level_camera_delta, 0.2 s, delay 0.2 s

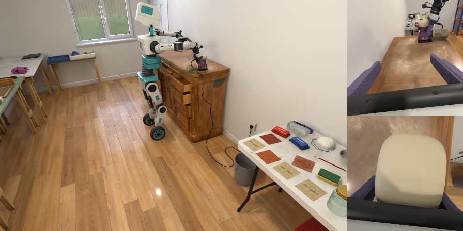R 282 692 2200, 33 93 14, 39 0 -92, 98. L 171 546 2699, 50 31 -81, -85 1 -52, 128. Base. Camera 1669, -2 52 86, 100 4 0

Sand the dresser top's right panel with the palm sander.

R463522474499500503490 L502501499500500500500
